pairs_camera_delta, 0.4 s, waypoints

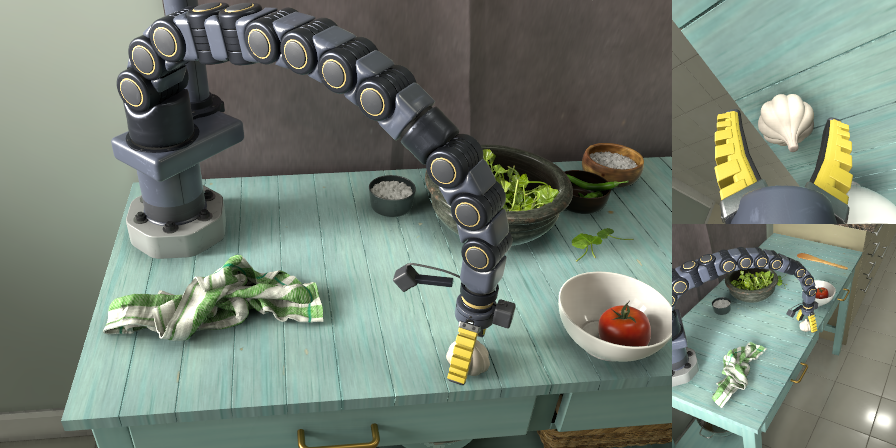R 175 168 863, -1 81 58, 42 -53 74, 67. Camera 669, 0 -81 -58

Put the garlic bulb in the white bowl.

position x=+0 y=+10 z=+7 rotation rx=+0.0 ry=+0.1 rz=-0.1 grip=-28
